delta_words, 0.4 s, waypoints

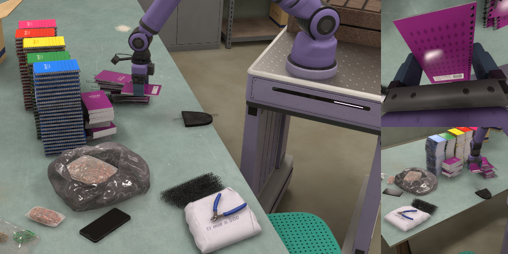R -144 947 1949, 1 100 0, 10 0 99, 86. Camera 1074, 2 49 87, 100 -4 0

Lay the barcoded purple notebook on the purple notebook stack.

R left 17 up 47 near 16 cw 25 close 3
